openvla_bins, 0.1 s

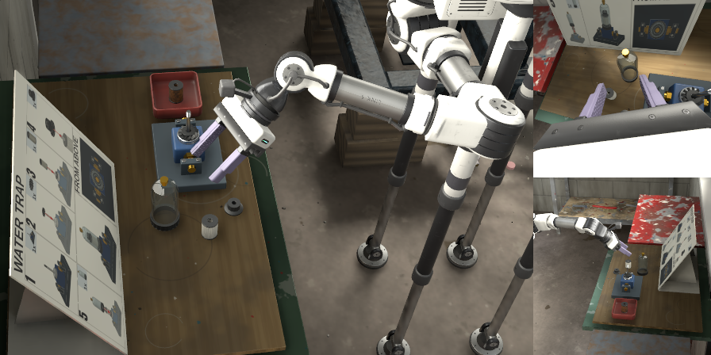R -104 -26 1574, -68 69 24, -52 -68 52, 59. Base. Camera 1338, 7 -64 -76

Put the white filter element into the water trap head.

131 142 129 128 127 128 137 128 128 128
